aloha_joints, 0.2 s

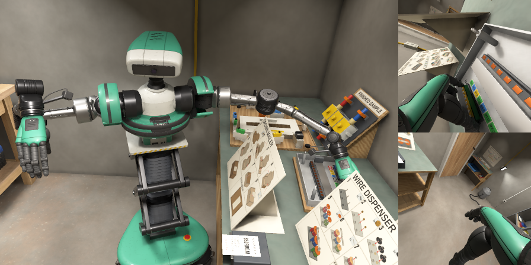R joints 39 86 7 112 87 -93 21, 430 -407 310, 0 0 -100, 100 0 0, 96, tips 15 -12 123, 21 106 124, 4 106 125, -13 107 122, -28 104 102. L joints 98 74 -107 48 129 -38 -78, 561 682 47, 21 38 -90, -90 44 -3, 63, tips 16 6 125, 16 -99 126, 7 -45 63, -10 -43 56, -22 -42 51. Torso joints 233. Base. Camera 1252 -205 826, -83 28 -49, 31 95 3
[1.702, 1.287, -1.859, 0.836, 2.258, -0.664, -1.360, 0.66, 0.016, 0.006, 0.125, 0.016, -0.099, 0.126, 0.007, -0.045, 0.063, -0.010, -0.043, 0.056, -0.022, -0.042, 0.051, 0.680, 1.506, 0.131, 1.950, 1.521, -1.620, 0.370, 1.00, 0.015, -0.012, 0.123, 0.021, 0.106, 0.124, 0.004, 0.106, 0.125, -0.013, 0.107, 0.122, -0.028, 0.104, 0.102, 0.233, 0.000, 0.000, 0.000]

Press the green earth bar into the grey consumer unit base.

[1.702, 1.288, -1.860, 0.837, 2.258, -0.665, -1.359, 0.66, 0.015, 0.005, 0.125, 0.015, -0.099, 0.126, 0.007, -0.044, 0.062, -0.010, -0.043, 0.056, -0.021, -0.041, 0.051, 0.680, 1.505, 0.132, 1.950, 1.520, -1.621, 0.370, 1.00, 0.015, -0.012, 0.123, 0.021, 0.106, 0.124, 0.004, 0.106, 0.125, -0.013, 0.107, 0.122, -0.028, 0.104, 0.102, 0.233, 0.000, 0.000, -0.001]
